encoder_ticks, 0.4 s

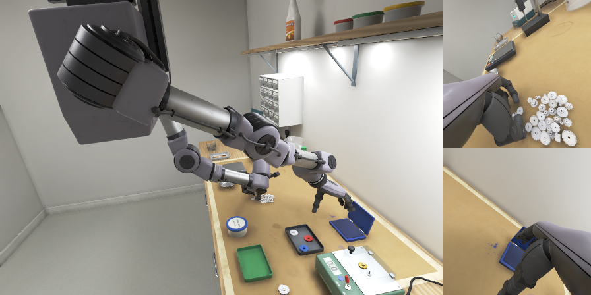R joints 50 -21 12 139 32 -139, 619 71 984, 0 0 -100, 100 0 0, 96, tips 15 -12 123, 26 105 124, 5 106 125, -16 106 122, -40 102 103. L joints 8 -4 58 -41 -81 117, 399 337 904, 0 0 -100, 24 -97 0, 11, tips 16 -28 108, 23 -65 109, 5 -44 74, -11 -40 66, -27 -38 59. Torso joints 726. Base. Camera 167 -636 1545, 9 93 -35, 99 -14 -10
2614,1811,2183,3633,2413,465,96,15,-12,123,26,105,124,5,106,125,-16,106,122,-40,102,103,2144,1997,2713,1586,1127,3378,11,16,-28,108,23,-65,109,5,-44,74,-11,-40,66,-27,-38,59,726,0,0,2048

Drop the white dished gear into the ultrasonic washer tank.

2614,1811,2182,3633,2413,465,96,15,-12,123,26,105,124,5,106,125,-16,106,122,-40,102,103,2150,1998,2690,1585,1142,3389,10,16,-30,108,22,-63,109,5,-44,74,-11,-40,67,-27,-38,60,726,0,0,2048
